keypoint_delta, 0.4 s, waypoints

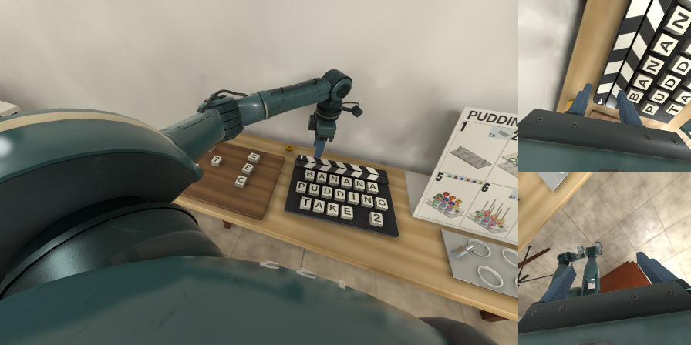R 409 264 -94, 0 100 1, 71 1 -71, 110. L 192 433 507, 0 100 1, -15 1 -99, 46. Base. Head 45 47. Camera 510, 0 73 68, 100 0 0

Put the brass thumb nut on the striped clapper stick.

R500500500 L465494538540500507455500492 B500500500
